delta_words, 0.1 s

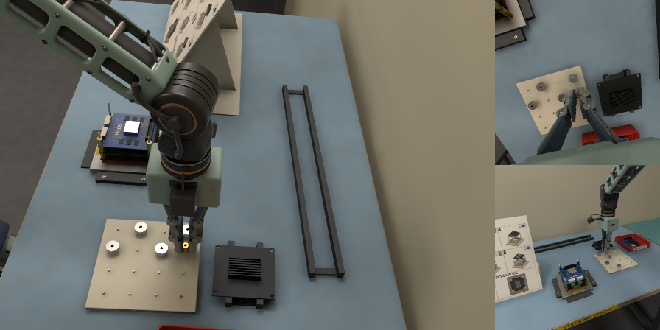R -39 633 422, 0 100 0, 100 0 -1, 8. Base. Camera 675, 7 73 68, 100 -9 0

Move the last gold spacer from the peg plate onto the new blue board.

R left 1 up 32 away 1 close 8 B500500500
